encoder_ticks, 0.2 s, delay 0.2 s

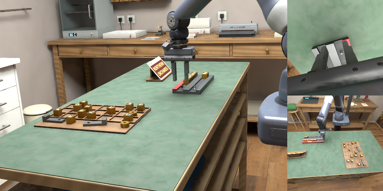R joints 23 46 80 -1 55 64, 518 -195 928, 0 -1 -100, 100 7 0, 36. Torso joints 541. Base. Camera 13 1096 1243, 45 -86 -26, -89 -45 -6
2308,2570,2953,2041,2669,2772,36,541,0,0,2048

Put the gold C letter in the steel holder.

2150,2545,3002,2048,2648,2931,36,541,0,0,2048
